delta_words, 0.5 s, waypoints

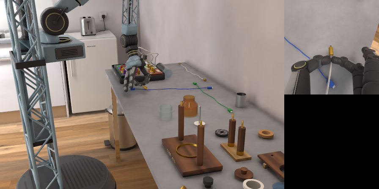R -19 550 1712, 25 86 -45, -78 -10 -62, 0, tips 0 -14 159, 30 100 174, 0 8 161, -30 96 176. Base. Camera 599, -1 33 94, 100 3 0

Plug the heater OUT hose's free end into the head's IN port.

R left 9 up 16 away 1 cw 2t500504498i500498501m500493497r500501499 B500500500
